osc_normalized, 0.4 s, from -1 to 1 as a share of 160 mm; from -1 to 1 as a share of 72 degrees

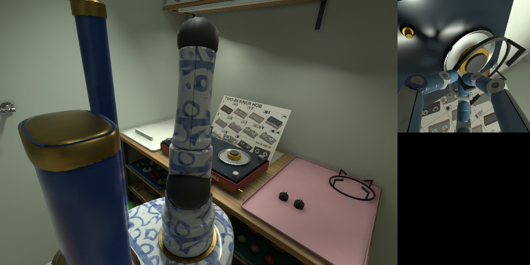R 436 341 147, 42 41 -81, 55 59 59, 3, tips 0 -18 145, 5 2 146, -5 2 145. Base. Camera -220 -291 527, 67 64 -38, 70 -71 4

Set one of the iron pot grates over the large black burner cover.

[-0.007, 0.008, -0.007, 0.003, 0.001, 0.000, 0.97, 0.000, 0.000, 0.000, 0.000, 0.000, 0.000, 0.000, 0.000, 0.000, 0.000, 0.000, 0.000]
